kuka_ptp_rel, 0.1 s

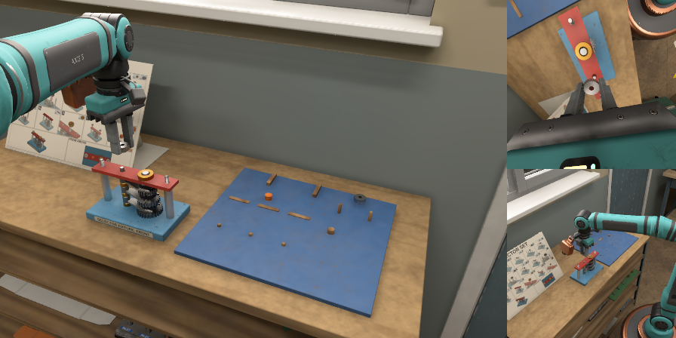R joints -1 -8 104 -1 84 -64, 578 7 177, 0 -1 -100, -90 43 0, 26. Base. Camera -205 -327 619, 85 6 -52, 9 -100 3

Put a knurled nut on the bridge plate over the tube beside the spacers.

PTP_REL {A1 -1.35, A2 0.24, A3 -0.25, A4 0.05, A5 -0.18, A6 -0.67}
GRIP(16.6)
